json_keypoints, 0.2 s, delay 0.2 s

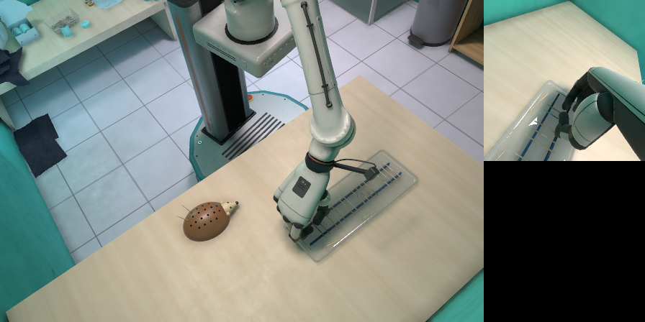R 598 -378 9, 14 10 -99, -10 -99 -11, 0, tips 24 52 154, 26 81 157, 9 62 105, -14 57 94, -31 55 85. Base. Camera 821 -728 954, -44 34 -83, 73 68 -11
{"arm": {"points": [581.3, -390.2, 127.2, 598.5, -368.3, 10.0, 596.6, -388.0, 7.7], "thumb": [24.4, 52.2, 154.3], "index": [25.9, 81.2, 156.8], "middle": [9.2, 61.8, 104.9], "ring": [-13.8, 57.2, 93.7], "little": [-30.6, 55.0, 84.7]}, "base": [0.0, 0.0, 0.000]}

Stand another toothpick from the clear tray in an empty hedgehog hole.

{"arm": {"points": [581.3, -390.2, 124.1, 598.5, -368.1, 7.0, 596.5, -388.4, 4.6], "thumb": [24.5, 52.3, 154.3], "index": [25.9, 80.9, 156.6], "middle": [9.0, 61.8, 105.0], "ring": [-13.9, 57.3, 93.4], "little": [-30.1, 55.5, 84.0]}, "base": [0.1, 0.2, 0.000]}
